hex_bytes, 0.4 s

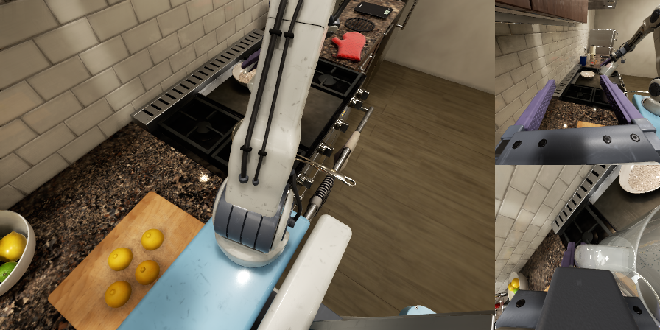R 1 389 629, -66 67 35, 75 64 18, 9. L -421 189 98, 34 8 94, 94 -11 -33, 80. Camera 678, 0 82 57, 100 0 0

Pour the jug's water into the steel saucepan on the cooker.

8F8A8994A5487B058CFFF800800800800800800000
